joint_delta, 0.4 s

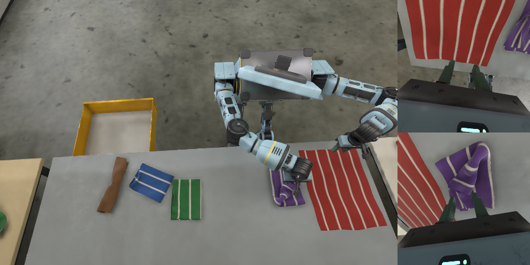R joints 135 -3 -92 56 104 -86 61, 593 73 909, 1 14 -99, -4 -99 -14, 38. L joints 142 65 -89 115 107 -101 53, 446 313 952, -1 -5 -100, 0 -100 5, 42. Torso joints 297. Base. Camera 863 -330 2000, -45 -5 -89, -1 100 -5

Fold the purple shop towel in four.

R523529485532519483502500 L502500501500501498500500 T499 B500500500
